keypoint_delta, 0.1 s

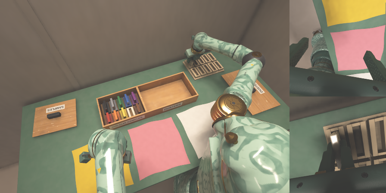R 274 820 810, -8 97 23, 94 0 33, 12. L -108 614 120, 0 100 0, 9 0 100, 110. Base. Camera 870, -3 84 54, 100 4 0

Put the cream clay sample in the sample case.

R500483500504499502495499499 L500500500 B500500500
